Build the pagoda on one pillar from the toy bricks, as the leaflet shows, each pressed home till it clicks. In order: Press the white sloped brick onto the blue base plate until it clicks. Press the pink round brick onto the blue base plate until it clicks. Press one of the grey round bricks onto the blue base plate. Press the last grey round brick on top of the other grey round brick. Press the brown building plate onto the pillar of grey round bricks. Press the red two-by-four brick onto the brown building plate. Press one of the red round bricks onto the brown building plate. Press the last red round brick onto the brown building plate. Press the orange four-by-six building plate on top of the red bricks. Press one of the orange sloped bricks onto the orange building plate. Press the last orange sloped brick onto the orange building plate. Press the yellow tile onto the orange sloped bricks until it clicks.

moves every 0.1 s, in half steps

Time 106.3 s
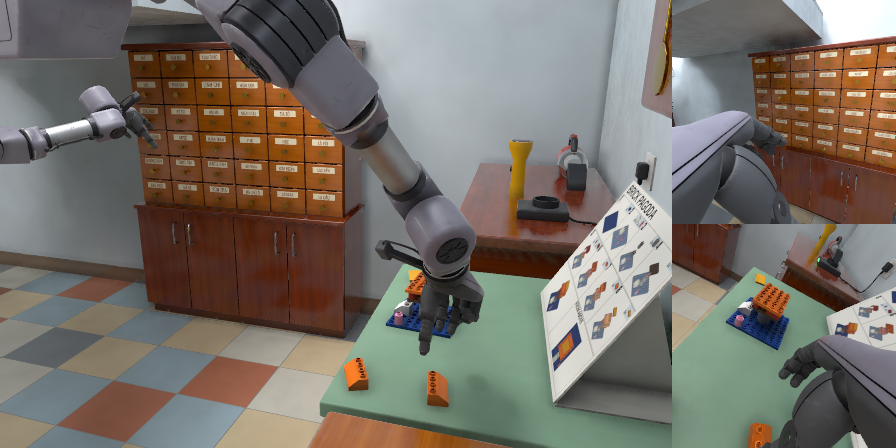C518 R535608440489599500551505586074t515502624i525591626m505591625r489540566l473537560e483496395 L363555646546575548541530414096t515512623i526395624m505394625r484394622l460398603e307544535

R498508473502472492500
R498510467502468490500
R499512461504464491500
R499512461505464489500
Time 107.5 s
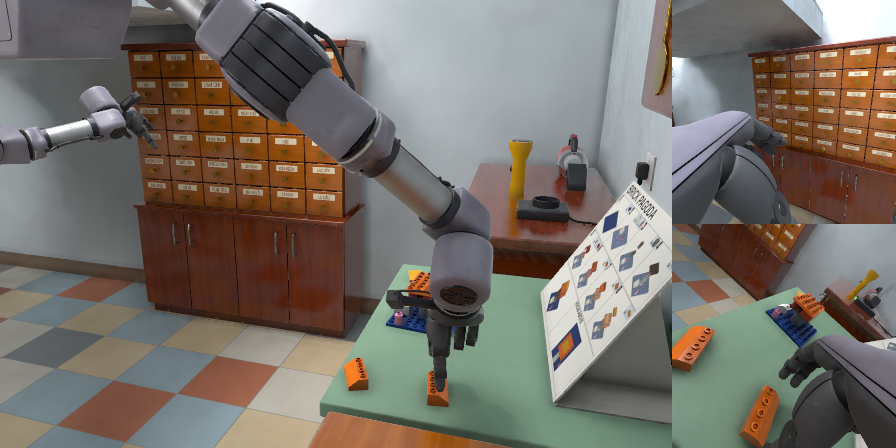C518 R535615431500600502517498598074t515502624i525591626m505591625r489540566l473537560e481506399 L363555646546575548541530414096t515512623i526395624m505394625r484394622l460398603e307544535

R494548517498498500500
R498540510
R499528504t500502500i500499500m500498500
R500518500t500505500i500496500m500495500
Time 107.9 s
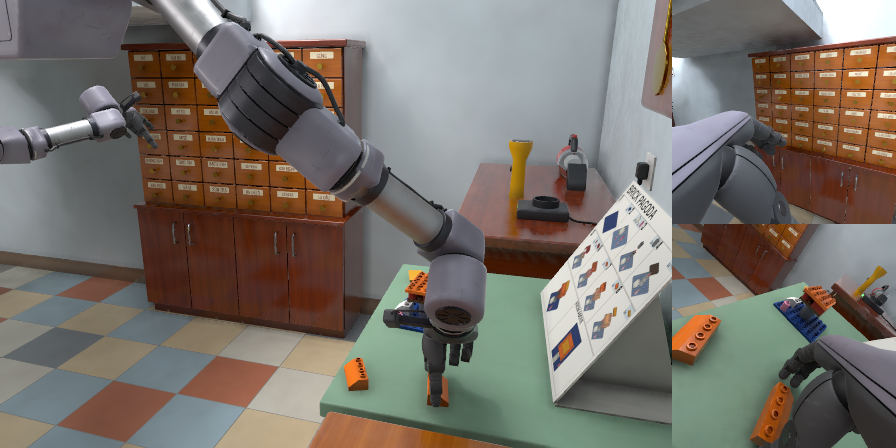C518 R534623433500600501516499599073t515503624i525591626m505590625r489540566l473537560e479515405 L363555646546575548541530414096t515512623i526395624m505394625r484394622l460398603e307544535

Rt500505500m500495500
R500502500t500505500i500496500m500495500
Rt500505500i500496500m500495500
Ri500496500m500495500
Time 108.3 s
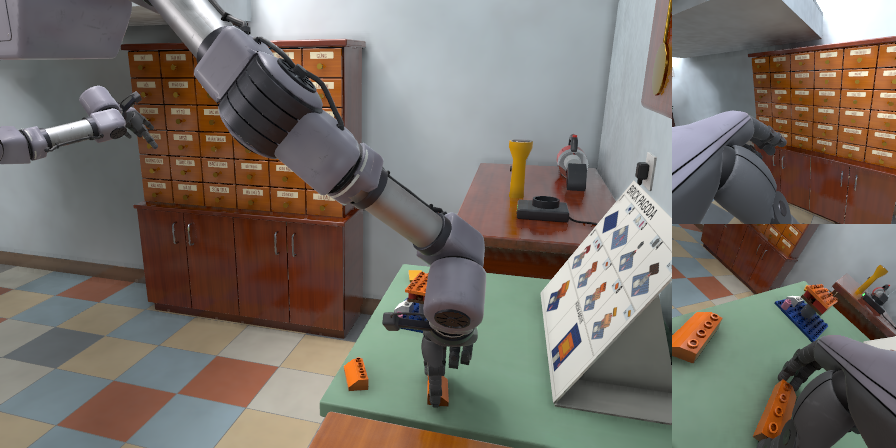C518 R534624433500600501516499599062t515508624i524586626m505584625r489540566l473537560e478517406 L363555646546575548541530414096t515512623i526395624m505394625r484394622l460398603e307544535

Rt500499500i500496500m500499500
Rt500499500i500496500m500501500
Rt500501500i500501500m500499500
Rt501515499i500496500m500493499r500500498l500500498
Rt502527497i499490499m500487498r500500497
R500496500t502534494i499484498m500484496r500500497l500500497
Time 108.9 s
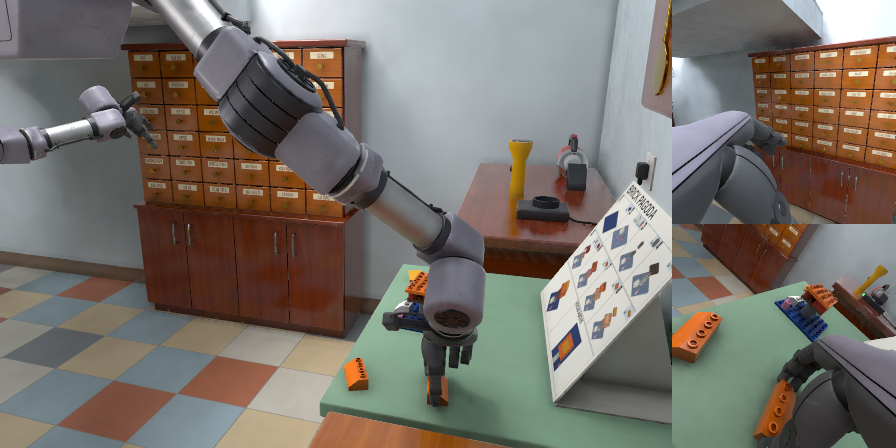C518 R534624433500600501516499599059t515510624i524584626m505583625r489540564l473537558e478516406 L363555646546575548541530414096t515512623i526395624m505394625r484394622l460398603e307544535

R502476500500502498500t502531494r500500497
R503454505500506500500t502533494i499483498m500482496r500500497l500500498
R507438532500508500500r500500497l500500498
R509438566502508500500r500500497l500500498
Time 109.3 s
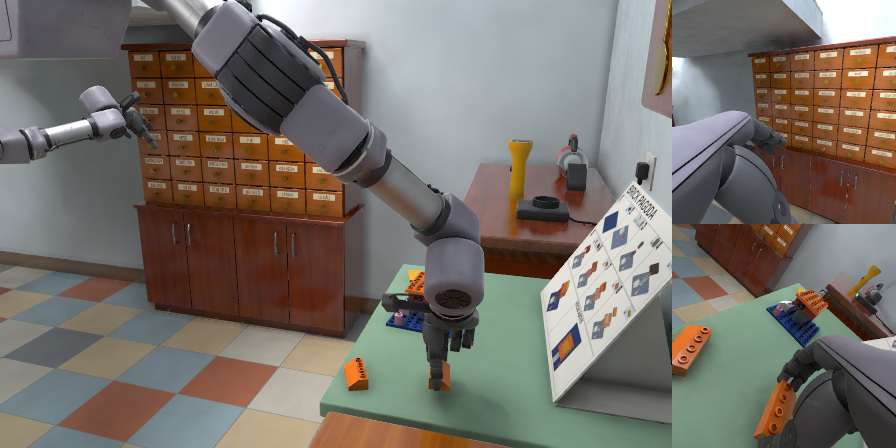C518 R535616435500600501520499598057t515510624i524583625m505583625r489540561l473537556e480508399 L363555646546575548541530414096t515512623i526395624m505394625r484394622l460398603e307544535

R511448593502508500500
R513460602500510500500r500501497l500501498
R516468607500510500500
R517468611502510500500
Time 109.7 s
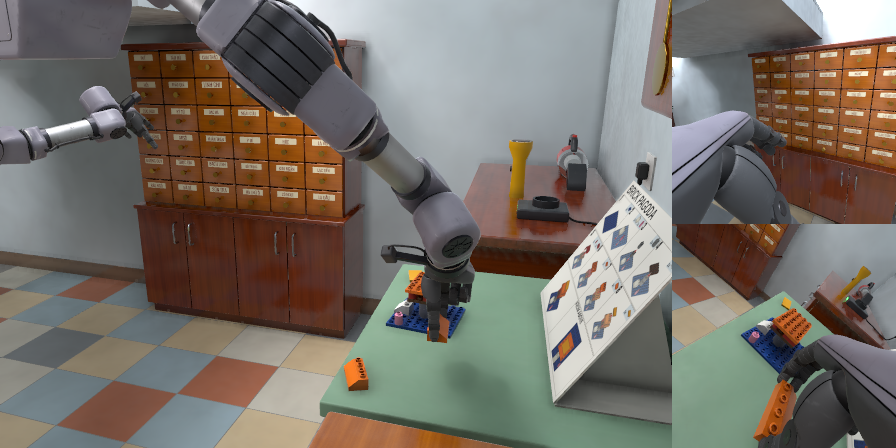C518 R537607455500600501526499597057t514510624i524583625m505583625r488541557l473538554e482505399 L363555646546575548541530414096t515512623i526395624m505394625r484394622l460398603e307544535

R519470611502510500500r500501499l500501498
R516472605500510500500
R518470607500512498500
R516472605500512498500t504534493r500501499l500501499
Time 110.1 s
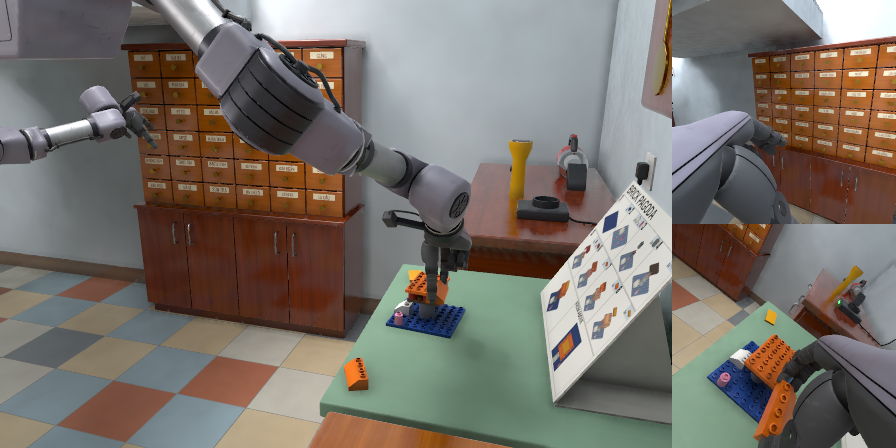C518 R541600477500600501532499595057t514510624i524583625m505583625r488542556l472539552e479517407 L363555646546575548541531414096t515512623i526395624m505394625r484394622l460398603e307544535

R516476596500510498500
R513484583500510500500
R509500558500510500500
R504514534500508500500
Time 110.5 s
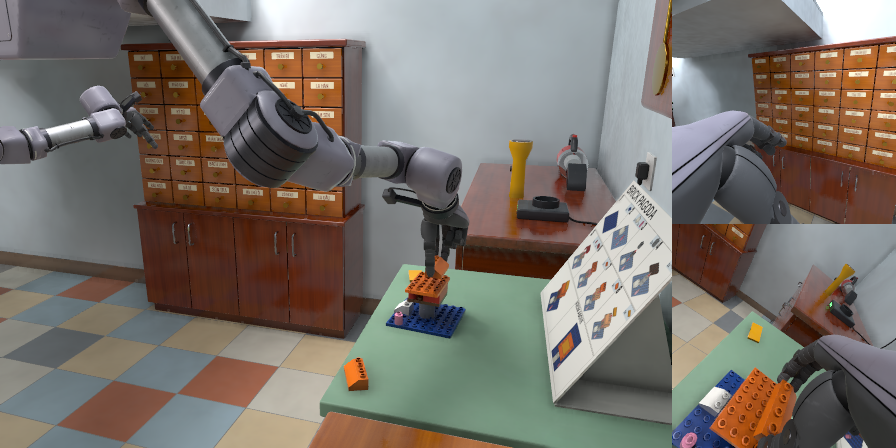C518 R544597494500600501539499592057t515510624i524583625m505583625r488543556l472540551e476529420 L363555646546575548541531414096t515512623i526395624m505394625r484394622l460398603e307544535

R501520515500506500500
R501518504
R502510500500502498500
R500504500
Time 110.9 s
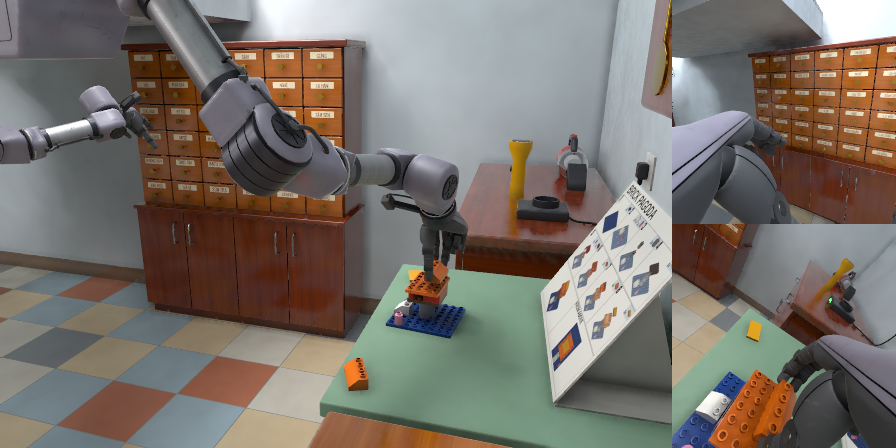C518 R544600496500600501542499591057t515510624i524583625m505583625r488543556l472540551e474532424 L363555646546575548541530414096t515512623i526395624m505394625r484394622l460398603e307544535

hold
hold
R499510498
R499520498500498502500
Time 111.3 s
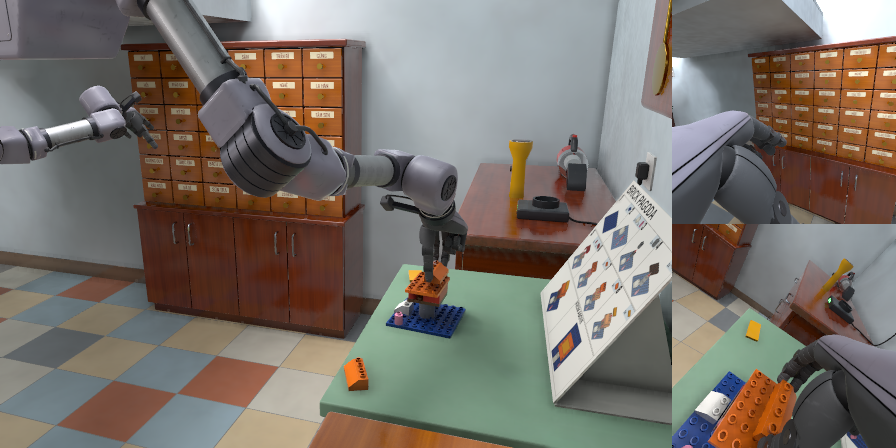C518 R544601496501600501542498591057t515510624i524583625m505583625r488543556l472540551e474532424 L363555646546575548541530414096t515512623i526395624m505394625r484394622l460398603e307544535

R498522500
R501512502
hold
R498506501
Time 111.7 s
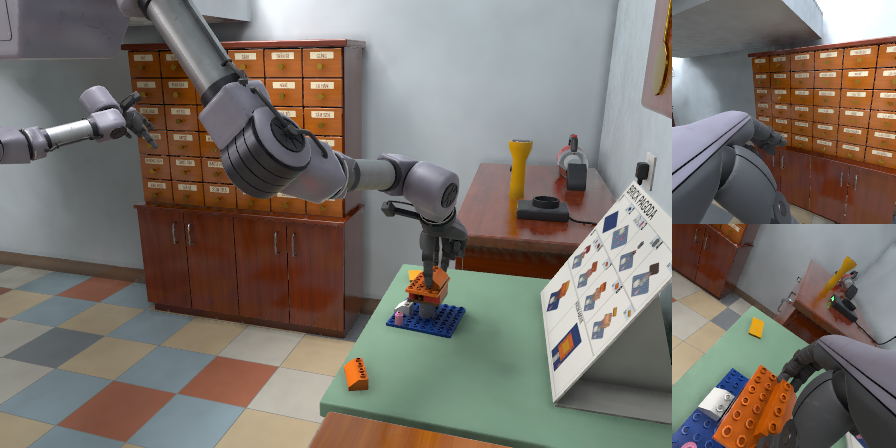C518 R544604496500600501541499591057t516510624i524583625m505582625r488543556l472540551e474533426 L363555646546575548541530414096t515512623i526395624m505394625r484394622l460398603e307544535

R496504499
R497504497
hold
R499506496
R500506498
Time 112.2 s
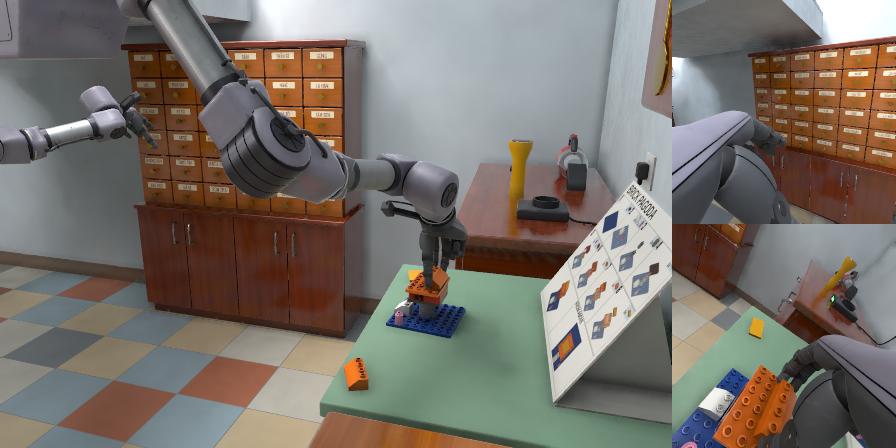C518 R544604496500600501541499591057t515510624i524583625m505582625r488543556l472540551e474533425 L363555646546575548541530414096t515512623i526395624m505394625r484394622l460398603e307544535

R502506499
R498510500501500502500
R495516497501500504500
R493522496503500505500
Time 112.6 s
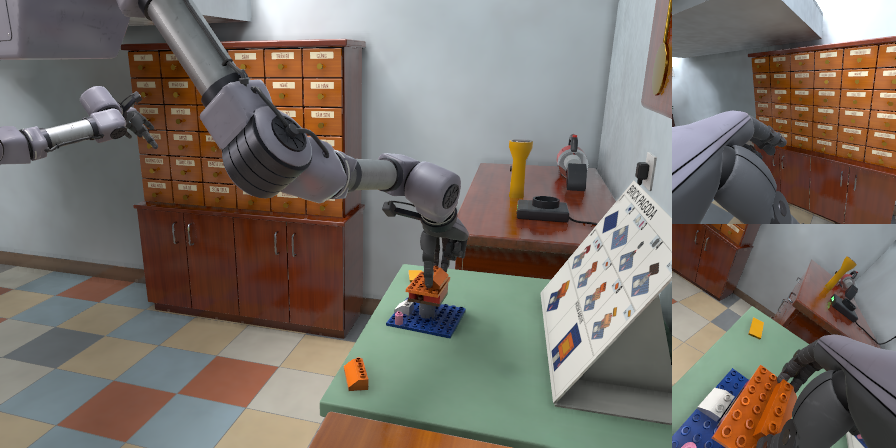C518 R544604496499600502541499591057t516510624i524583625m505582625r488543556l472540551e474533426 L363555646546575548541530414096t515512623i526395624m505394625r484394622l460398603e307544535

R489526495502500507500t501533493
R487532493502500507500
R485536492502500509500
R481540491502500509500
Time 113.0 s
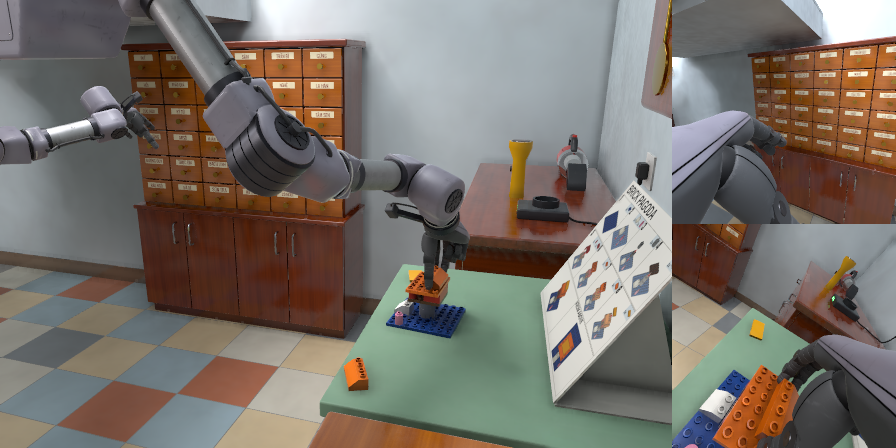C518 R544605496495600504541498591057t515509624i524582625m505581624r488543556l472540551e475533426 L364555646546575548541530414096t515512623i526395624m505394625r484394622l460398603e307544535

R480540491
R480542491501500506500
hold
hold
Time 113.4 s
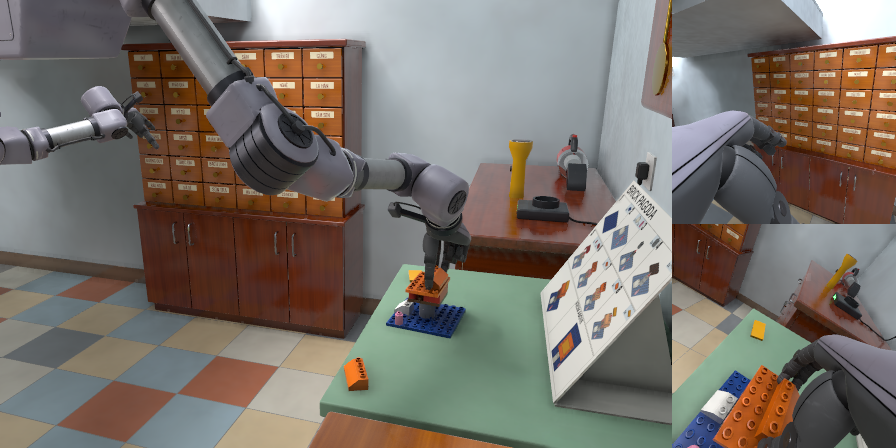C518 R544605496493600504541499591057t515509624i524582625m505581624r488543556l472540551e475533427 L364555646546575548541530414096t515512623i526395624m505394625r484394622l460398603e307544535

R485526492500500498500
R491514496499500496500
R494506499499500496500
R500500500499500496500
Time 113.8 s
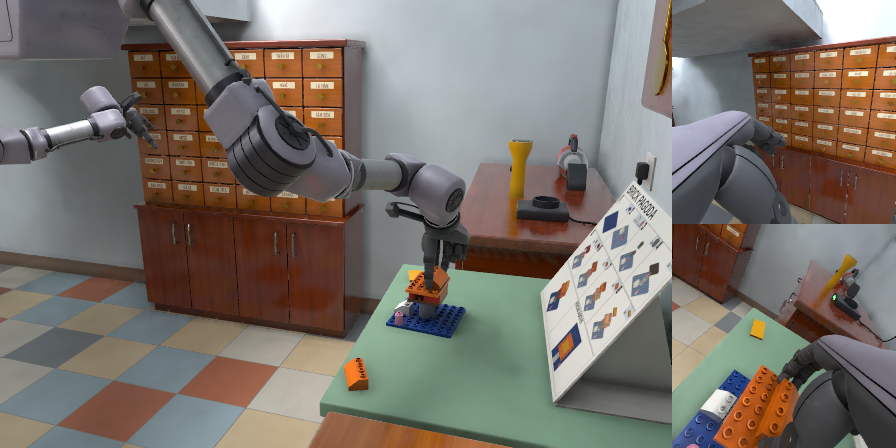C518 R544605496495600503541499591057t515509624i524582625m505581624r488543556l472540551e475533427 L363555646546575548541530414096t515512623i526395624m505394625r484394622l460398603e307544535

R500496500
R500494500
hold
hold
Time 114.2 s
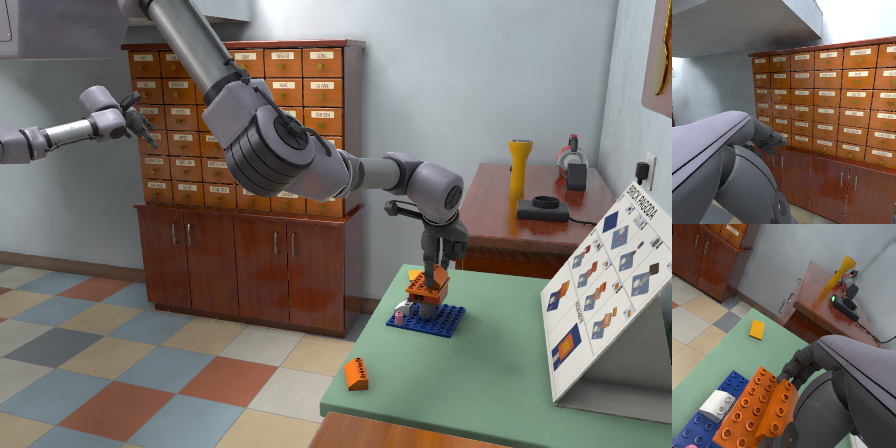C518 R544604496497600503541499591057t514509624i524582625m505582625r488543556l472540551e475533426 L363555646546575548541530414096t515512623i526395624m505394625r484394622l460398603e306544535

hold
R500502498500500502500
R499504498500502502500
R500506500500502502500
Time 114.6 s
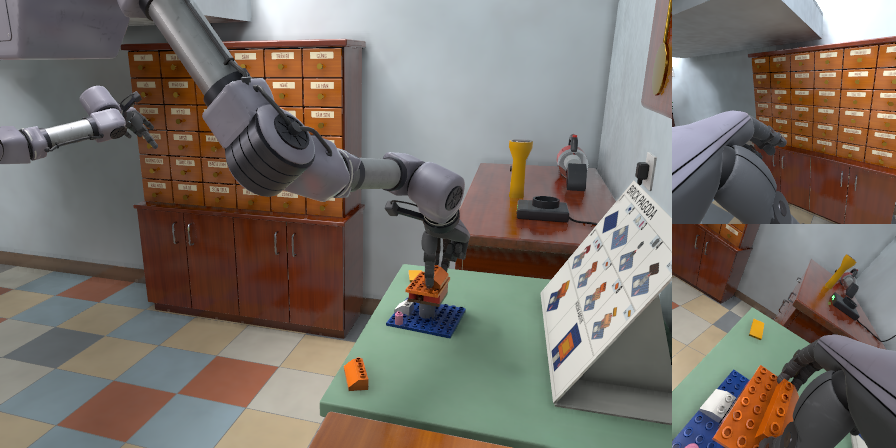C518 R544604496496600503542499591057t514509624i524582625m505582625r488543556l472540551e475532426 L363555646546575548541530414096t515512623i526395624m505394625r484394622l460398603e307544535

R501508502t504534494
R503504505
R499504504
R496502499
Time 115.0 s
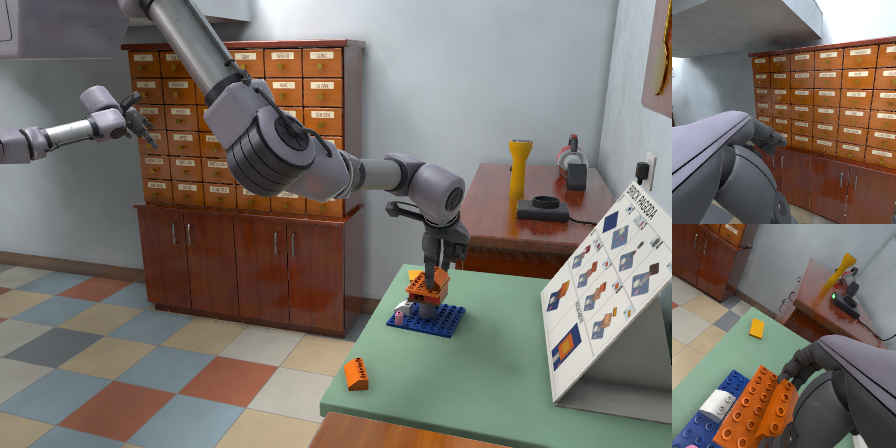C518 R544605497495600503542499591057t514509624i524582625m505582625r488543556l472540551e475533427 L363555646546575548541530414096t515512623i526395624m505394625r484394622l460398603e307544535

R495502497
R497502495
R501504496
R504504499
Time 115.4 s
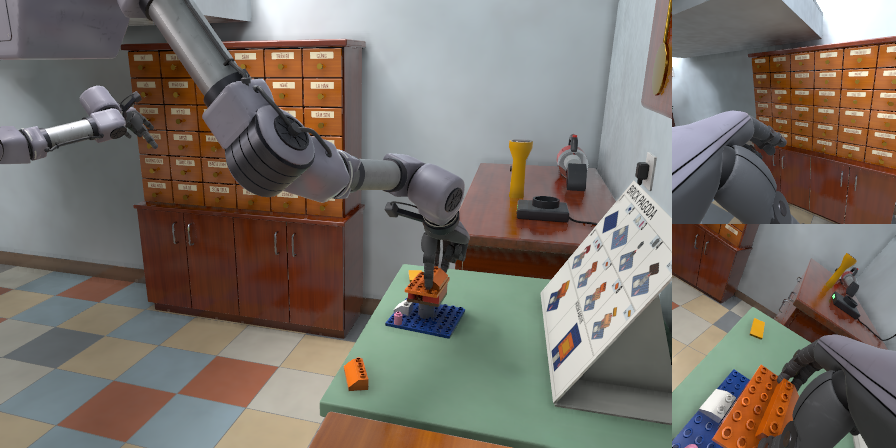C518 R544605496495600503542499591057t515510624i524582625m505582625r488543556l472540551e475533427 L363555646546575548541530414096t515512623i526395624m505394625r484394622l460398603e307544535

R503502503
R501502504
R497504505
R494504501
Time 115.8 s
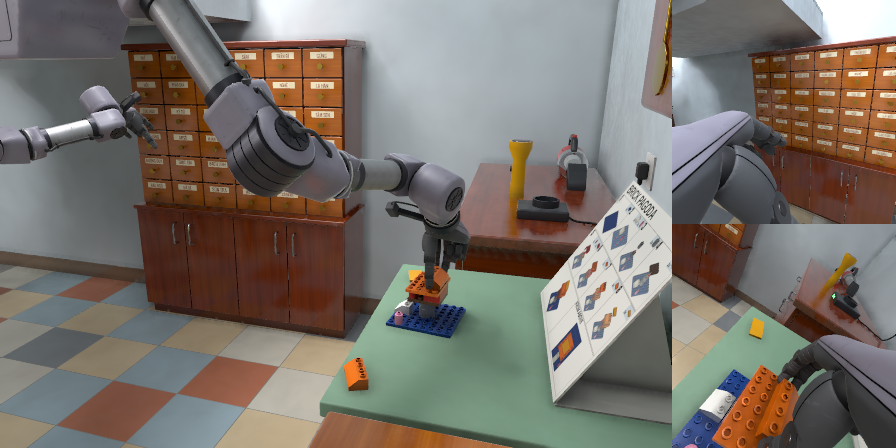C518 R544605497495600503542500591057t515509624i524582625m505582625r488543556l472540551e475533427 L363555646546575548541530414096t515512623i526395624m505394625r484394622l460398603e307544535

R492502498
R495502495
R501504494
R505504497
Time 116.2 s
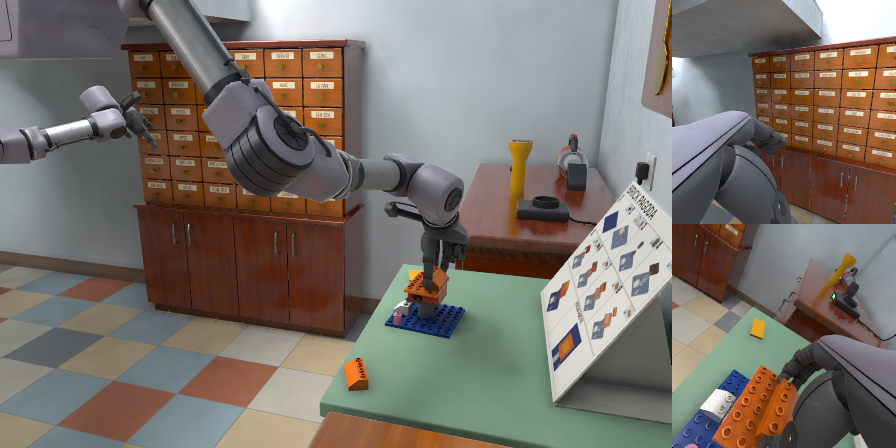C518 R544605496495600503542499591057t515510624i524582625m505582625r488543556l472540551e475533426 L363555646546575548541530414096t515512623i526395624m505394625r484394622l460398603e307544535

R504504499
R500508500501500502500
R496514501503500505500
R494518501502500507500
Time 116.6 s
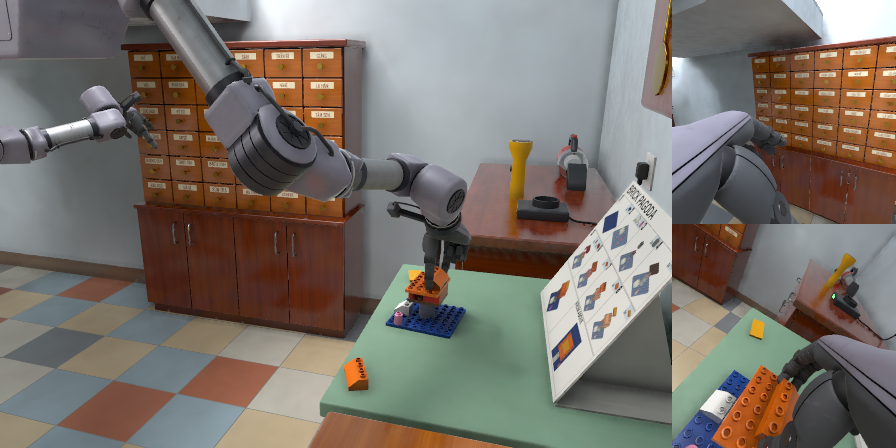C518 R544605496494600504542499591057t515509624i524582625m505581625r488543556l472540551e475533427 L363555646546575548541530414096t515512623i526395624m505394625r484394622l460398603e307544535

R490524498502500507500
R488530497502500507500
R484534496504500507500
R482540496504500507500
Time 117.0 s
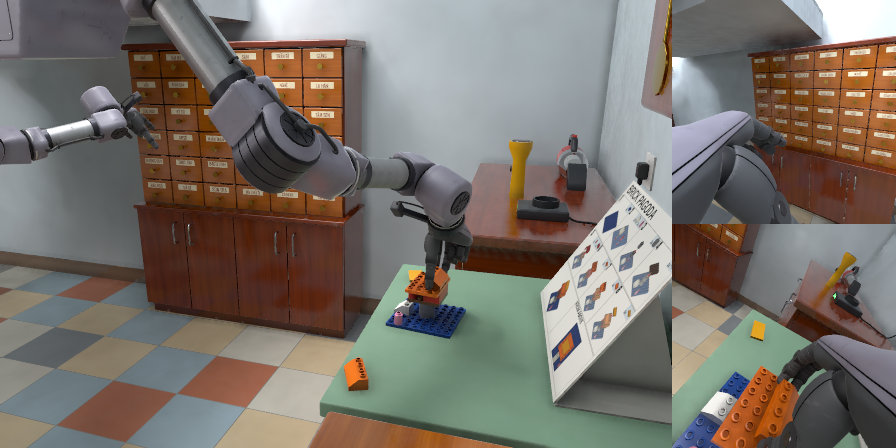C518 R545605496490599505542499591057t515508624i524581625m505580624r488543556l472540551e476532428 L364555646546575548541530414096t515512623i526395624m505394625r484394622l460398603e307544535

R479544493504502507500
R479546495
hold
R492504500500500500500
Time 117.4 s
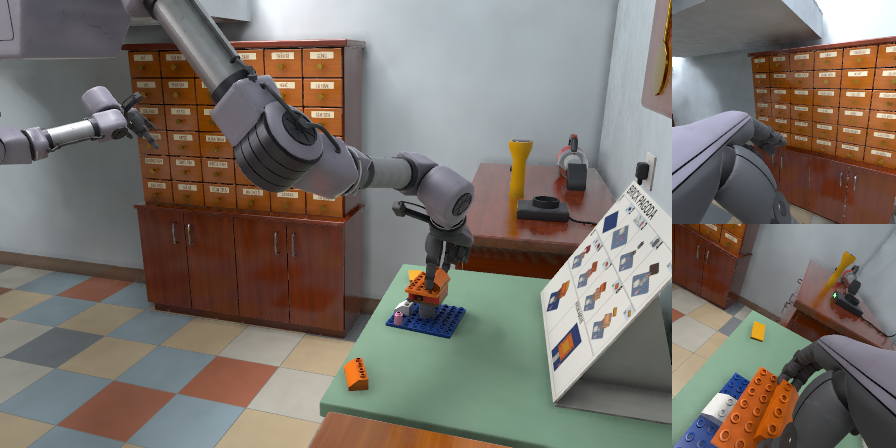C518 R545605496489599506542500591057t515508624i524581625m505580623r488543556l472540551e477532428 L364555646546575548541530414096t515512623i526395624m505394625r484394622l460398603e307544535

hold
hold
hold
R496506501
hold
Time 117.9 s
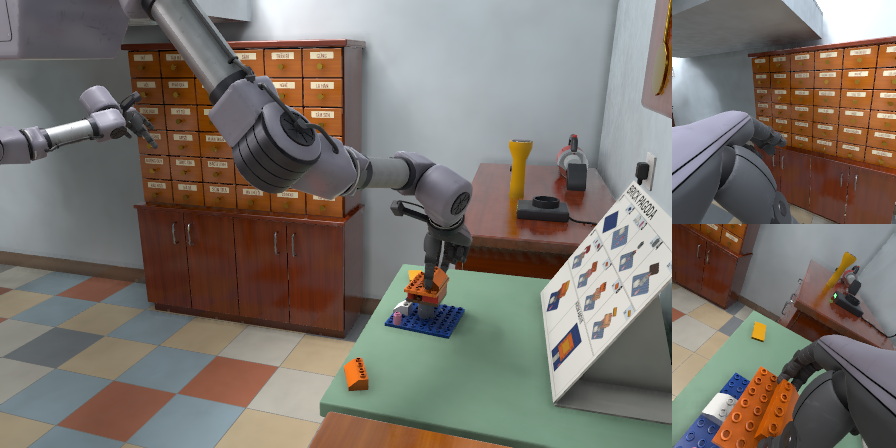C518 R544605496489599506542499591057t515509624i524581625m505581624r488543556l472540551e477532428 L363555646546575548541530414096t515512623i526395624m505394625r484394622l460398603e306544535

R496504499
R496500499
Rt502530496i499487499m500487498
Rt501512499i500494499m500494499
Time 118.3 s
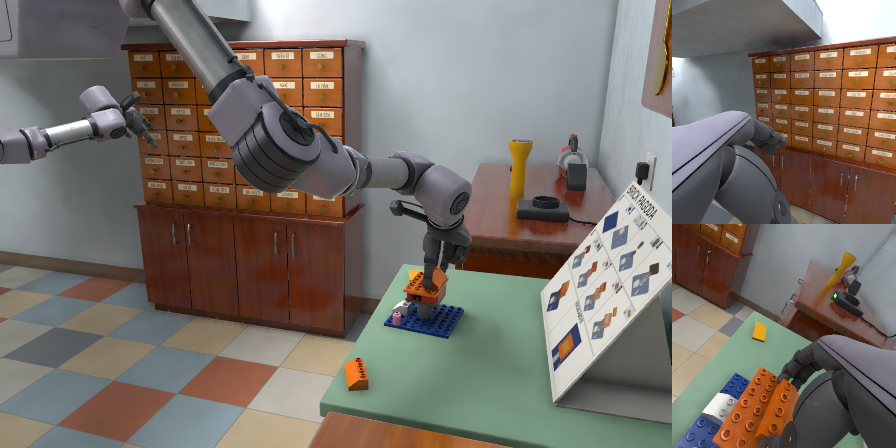C518 R544604496489599506542499591058t515509624i524582625m505581625r488543556l472540551e477532427 L363555646546575548541530414096t515512623i526395624m505394625r484394622l460398603e307544535

Rt500499500i500499500m500499500 L500502500
Ri500501500m500500499
Rt500499500m500501500
Ri500501500m500501500
Rt500499500i500502500m500502501
Rt501495500i501506500m500507501r500499502l500499502
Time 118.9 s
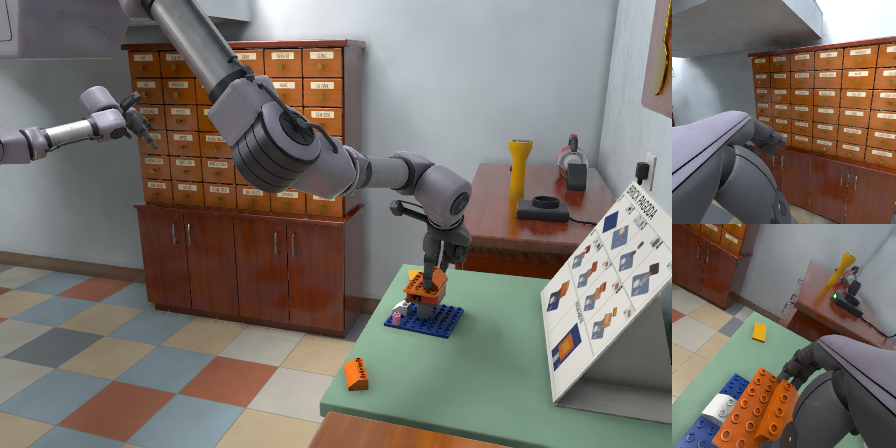C518 R544604496489599506542499591063t515505624i524584625m505583624r488543556l472540551e477532427 L363555646546575548541530414096t515512623i526395624m505394625r484394622l460398603e307544535

Rt501494500i501507500m500510501r500499505l500499504
Rt500497500m500511501r500499506l501498505
Rt500501500i500502500m500509500r500499505l500498505
Rm500503500r500499505l500499504
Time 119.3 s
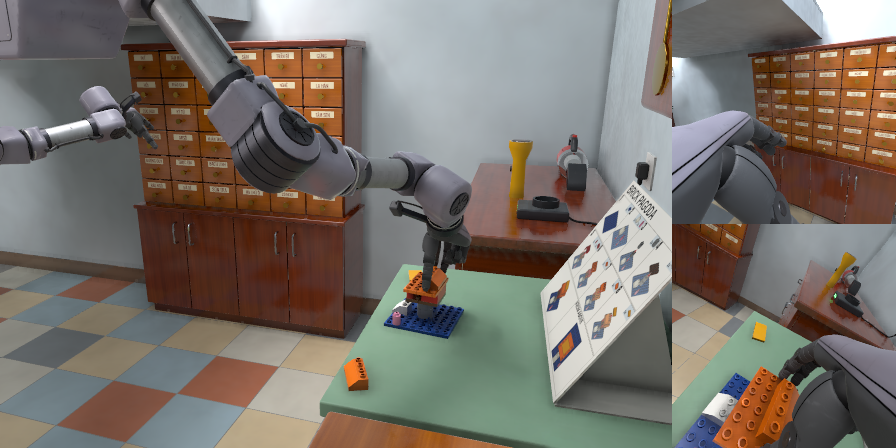C518 R543605496489599506542499591076t515502624i524590625m505595625r489541562l473537557e477532427 L363555646546575548541530414096t515512623i526395624m505394625r484394622l460398603e307544535

Rm500497500r500499504l500500503
hold
Rm500496500
Rr500500501
R500498500m500499500
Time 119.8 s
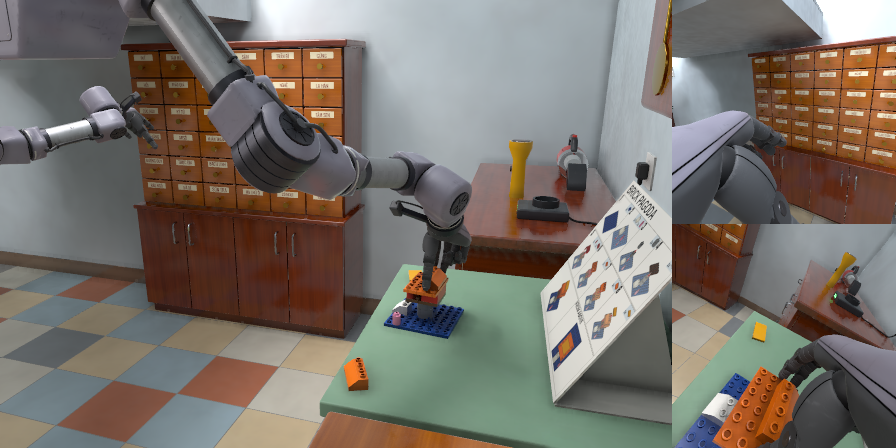C518 R543605496489599506542499591072t515503624i524590625m505590625r489540566l473538559e477532427 L363555646546575548541530414096t515512623i526395624m505394625r484394622l460398603e307544535

R500496500497502495500
R498494500495502486500
R496494501494502484500
R496496501495502486500
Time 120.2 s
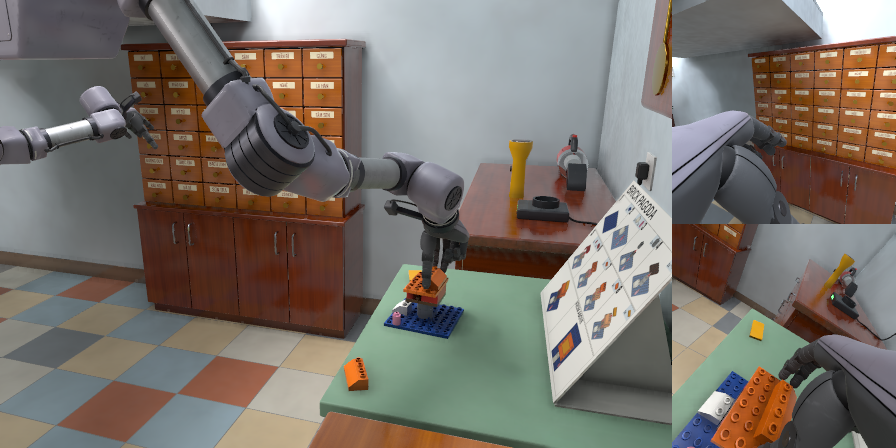C518 R543604496496600503543499590072t515503624i524590625m505590625r489540566l473538559e475532425 L363555646546575548541530414096t515512623i526395624m505394625r484394622l460398603e307544535

R500496502496502491500
R500498500
hold
Rt500503500i500499500m500499500
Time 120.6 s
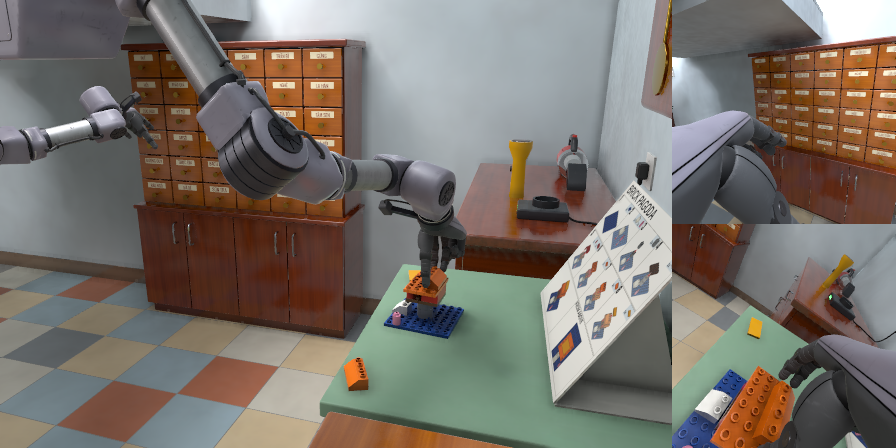C518 R543603496500600501544499590072t515503624i524590625m505590625r489540566l473538559e473533425 L363555646546575548541530414096t515512623i526395624m505394625r484394622l460398603e307544535

Rt500506500i500496500m500495500
R500502500t500507500i500495500
Rt500506500i500495500m500495500
Rt500501500i500495500m500495500
Ri500495500m500495500
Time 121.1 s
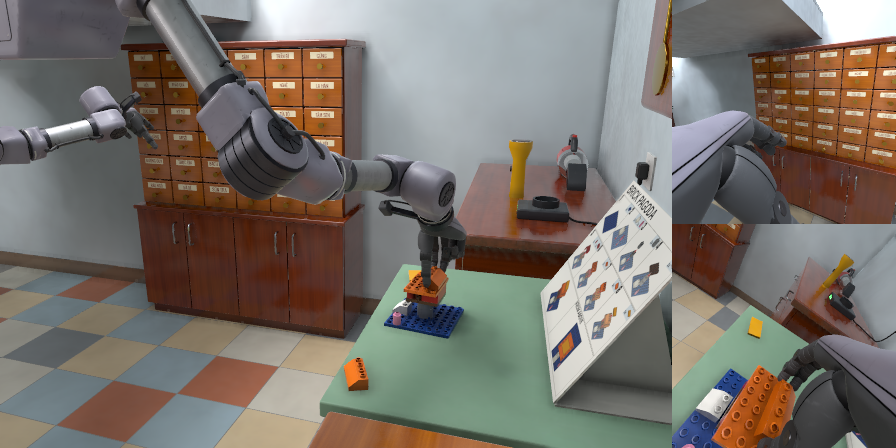C518 R543603496500600501544499590061t515509624i524585625m505585625r489540566l473538559e473533425 L363555646546575548541530414096t515512623i526395624m505394625r484394622l460398603e307544535

Rt500505500i500499500m500499500
Rt501519499i500495500m500495499r500500498l500500499
Rt502531495i499489499m500489497r500500497l500500497
Rt502534494i499485499m500485497
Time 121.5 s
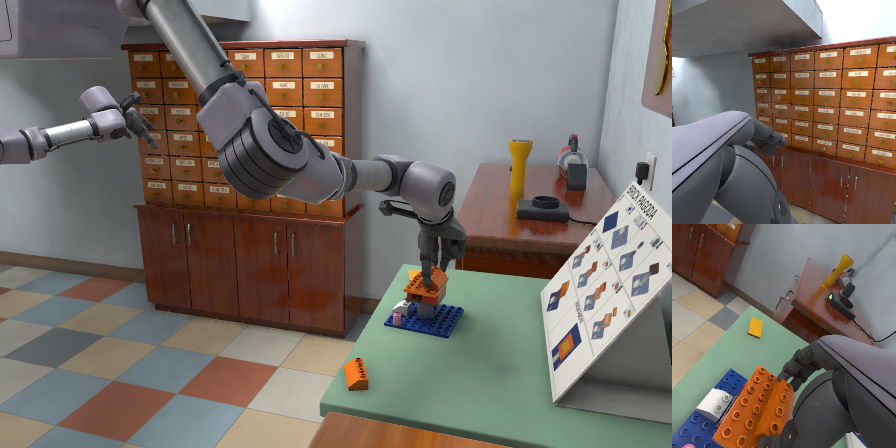C518 R543603496500600501544499590058t515511624i524584625m505584625r489540564l473538558e473533425 L363555646546575548541530414096t515512623i526395624m505394625r484394622l460398603e307544535

Rt502533493i499483498m500483496r500500497
Rr500500497l500500498
Rl500500498
Ri499483498r500500497l500500498
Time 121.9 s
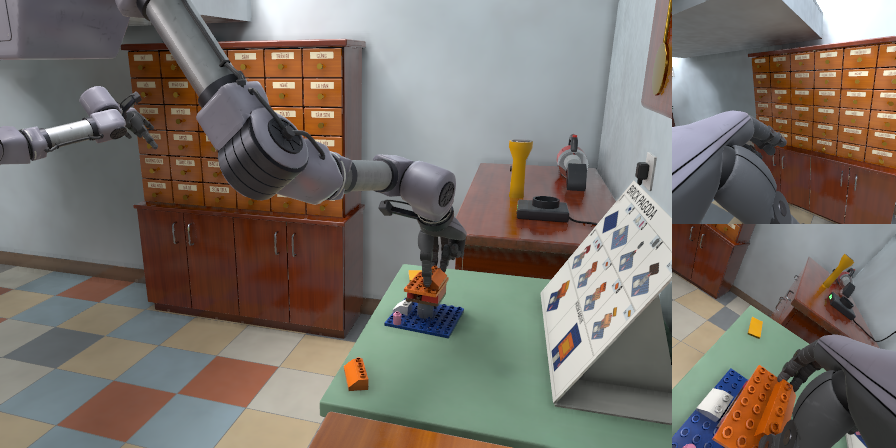C518 R543603496500600501544499590057t515512624i524584625m505584625r489540561l473538555e473533425 L363555646546575548541530414096t515512623i526395624m505394625r484394622l460398603e307544535

Rl500501498
hold
Rt503533493r500501497l500501498
hold
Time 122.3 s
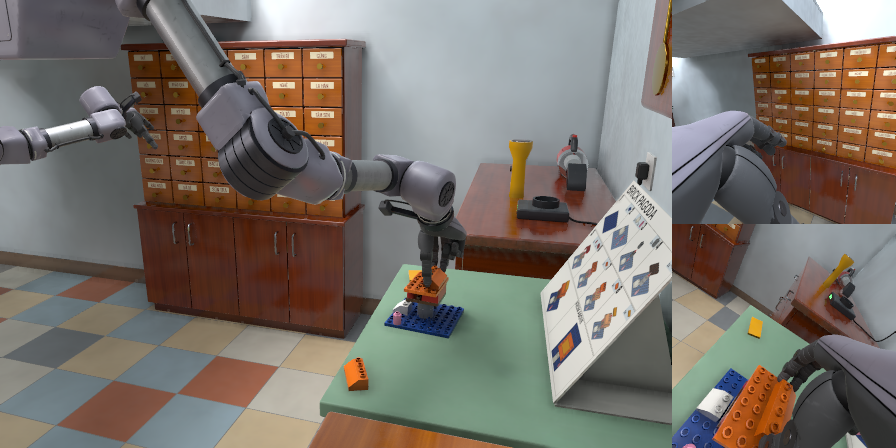C518 R543603496500600501544499590057t515512624i524584625m505584625r488541558l473539553e473533425 L363555646546575548541530414096t515512623i526395624m505394625r484394622l460398603e307544535

hold
R500498502499500498500r500501499l500501499
R500498502499500496500
R500498502499500496500
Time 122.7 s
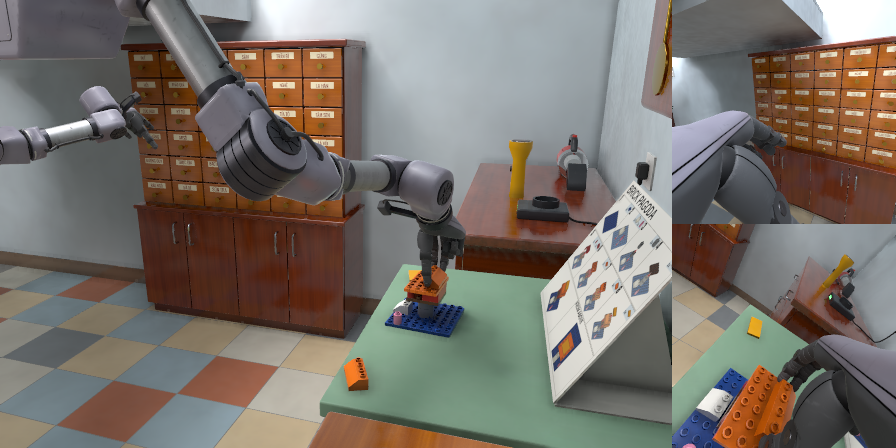C518 R543603496501600501544499590057t515512624i524584625m505584625r488542556l472540551e473534425 L363555646546575548541530414096t515512623i526395624m505394625r484394622l460398603e307544535

hold
hold
hold
R500502500t504537491i498481498m500481496r500501500
R500504500501500502500t504538490i498480497m500480495
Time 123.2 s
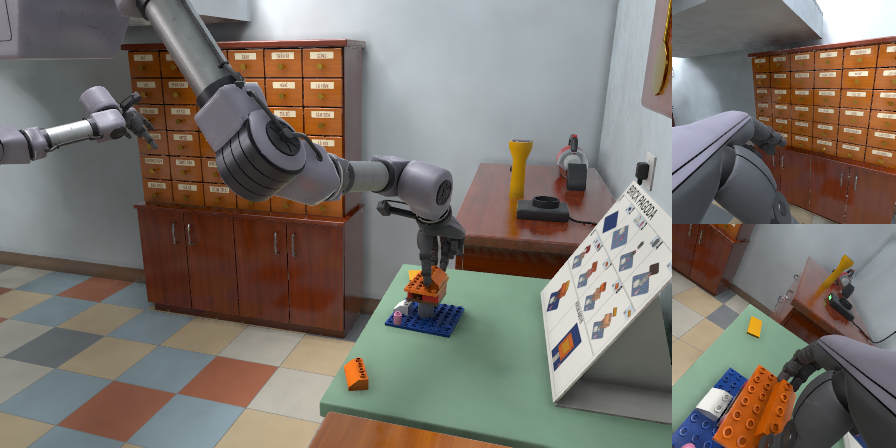C518 R543603496502600500544499590057t515512624i524584625m505584625r488543556l472540551e472534425 L363555646546575548541530414096t515512623i526395624m505394625r484394622l460398603e307544535

R496508499
R495512497
R491516496
R489522495500500500500
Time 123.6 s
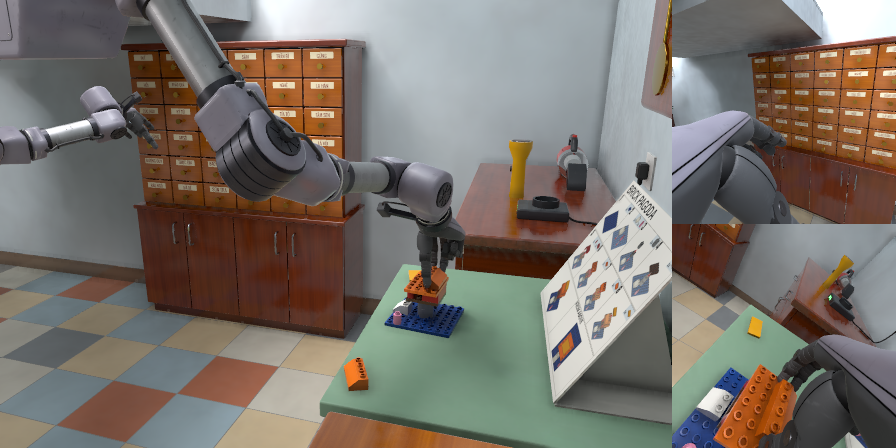C518 R543604496502600501544498590057t515511624i524584625m505584625r488543556l472540551e472534425 L363555646546575548541530414096t515512623i526395624m505394625r484394622l460398603e307544535

R487526495
R485528492
R485530492
R483532492
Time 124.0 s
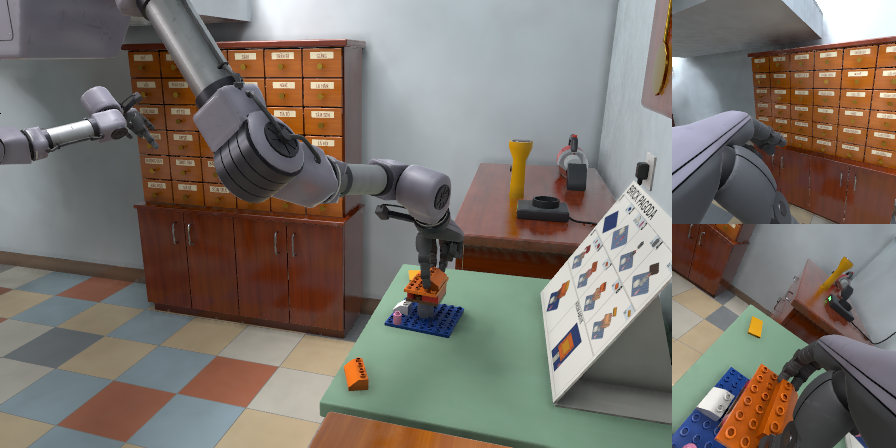C518 R543604497503600502543497590057t514511624i524583625m505583624r488543556l472540551e471534425 L364555646546575548541530414096t515512623i526395624m505394625r484394622l460398603e307544535

hold
hold
R484534490502500511500t504542489i498479497m500480496
R484536488505500515500
R484538488507500520500
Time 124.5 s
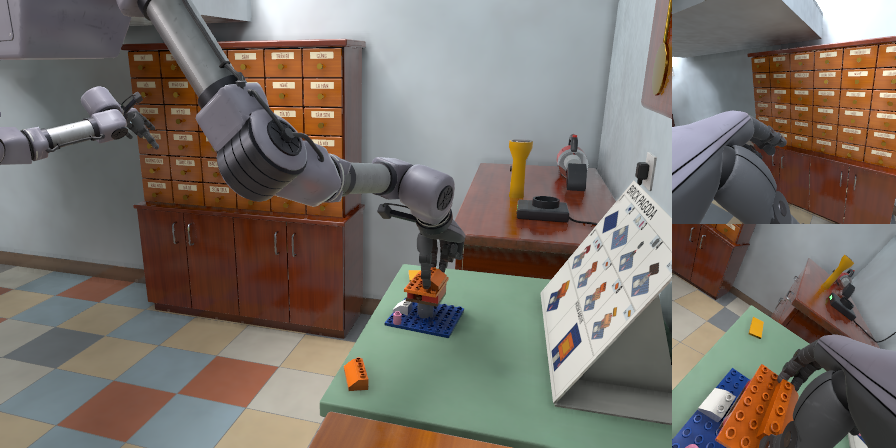C518 R543605497499600503544498590057t514511624i524583625m505584624r488543556l472540551e472534425 L364555646546575548541530414096t515512623i526395624m505394625r484394622l460398603e307544535

R484538488508500518500
R482538490505500514500
hold
hold
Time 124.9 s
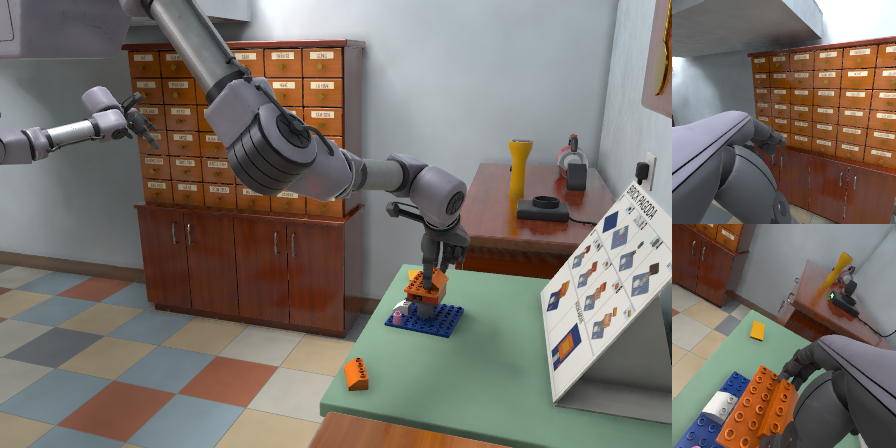C518 R543605496492599506544498590057t514511624i524583625m505583624r488543556l472540551e475532426 L364555646546575548541530414096t515512623i526395624m505394625r484394622l460398603e307544535

R485524494499500498500
R490514498497500495500t503533493i499484498m500484497
R494506499498500493500t501511499i500494500m500494500
R498502500497500495500t500499500i500501500m500499500
